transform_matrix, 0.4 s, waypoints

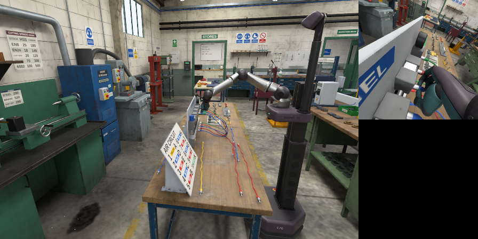R 703 -117 205, 29 -3 -96, -10 -99 0, 0, tips 15 36 106, 18 58 108, 7 45 63, -10 43 56, -22 42 51. Base. Camera 595 1656 709, 17 -94 -31, -99 -17 -2
matrix: 0.951 -0.101 0.293 0.703 -0.097 -0.995 -0.030 -0.117 0.294 0.000 -0.956 0.205; gripper: 0.000; thumb: 0.015 0.036 0.106; index: 0.018 0.058 0.108; middle: 0.007 0.045 0.063; ring: -0.010 0.043 0.056; little: -0.022 0.042 0.051
base: 0.000 0.000 0.000

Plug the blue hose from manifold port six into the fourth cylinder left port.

matrix: 0.951 -0.091 0.297 0.698 -0.087 -0.996 -0.027 -0.118 0.298 -0.001 -0.955 0.204; thumb: 0.022 0.061 0.088; index: 0.024 0.033 0.089; little: -0.022 0.042 0.050
base: 0.000 0.000 0.001
